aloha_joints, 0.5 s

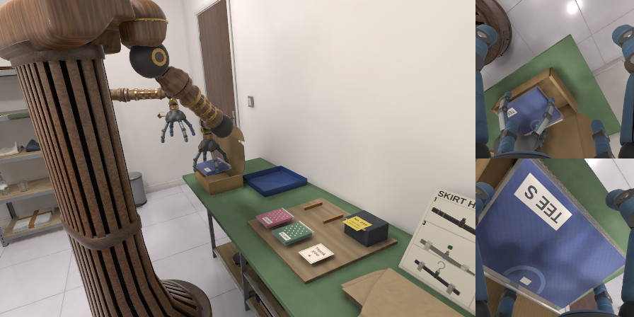R joints 3 46 -72 70 45 -88 -4, 635 133 124, -2 1 -100, 42 91 0, 195, tips 0 -111 177, 101 0 179, 1 111 176, -108 1 177. L joints 69 73 -100 110 70 -87 -60, 606 377 297, 0 0 -100, 22 97 0, 195, tips 0 110 179, 110 0 179, 0 -110 179, -110 0 179. Torso joints 538. Base. Camera -478 -1097 710, 71 63 -32, 64 -76 -8
[1.204, 1.273, -1.737, 1.912, 1.230, -1.520, -1.055, 1.00, 0.000, 0.110, 0.179, 0.110, 0.000, 0.179, 0.000, -0.110, 0.179, -0.110, 0.000, 0.179, 0.047, 0.804, -1.265, 1.218, 0.779, -1.536, -0.076, 1.00, 0.000, -0.111, 0.177, 0.101, 0.000, 0.179, 0.001, 0.111, 0.176, -0.108, 0.001, 0.177, 0.538, 0.000, 0.000, 0.000]

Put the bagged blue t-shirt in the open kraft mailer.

[1.204, 1.273, -1.738, 1.913, 1.230, -1.520, -1.054, 1.00, 0.000, 0.110, 0.179, 0.110, 0.000, 0.179, 0.000, -0.110, 0.179, -0.110, 0.000, 0.179, -0.023, 0.776, -1.248, 1.020, 0.762, -1.385, -0.160, 0.96, 0.000, -0.103, 0.180, 0.100, 0.000, 0.179, -0.001, 0.101, 0.179, -0.101, 0.000, 0.179, 0.539, 0.000, 0.000, 0.000]
